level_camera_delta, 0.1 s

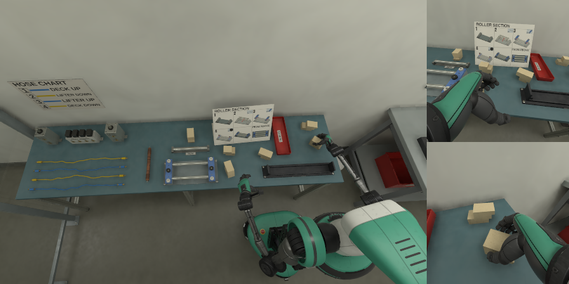R 763 1449 671, -44 84 32, 59 1 80, 59, tips 15 11 125, 21 85 126, 4 86 125, -12 88 122, -28 90 109. L 248 1320 322, 55 79 26, 44 -1 -90, 76, tips 15 -1 125, 21 -92 126, 4 -93 125, -12 -93 122, -28 -94 107. Base. Camera 1511, 1 91 41, 100 -1 0

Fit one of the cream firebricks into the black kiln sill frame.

R500520499500500500495t500501499i500500500m500500500r500500500l500500500 L500500499500500500501t500500500i500500500m500500500r500500500l500500500
